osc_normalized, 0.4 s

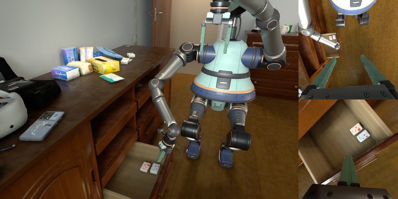R 445 -275 309, 3 -32 -95, -73 64 -24, 0. L 404 -72 938, 0 0 -100, 0 100 0, 80. Camera 1220 -40 1093, -84 -32 -44, -36 93 0

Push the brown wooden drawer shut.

[0.087, 0.361, -0.071, -0.178, -0.126, 0.409, 1.00, 0.000, 0.000, 0.000, 0.000, 0.000, 0.000, -1.00]
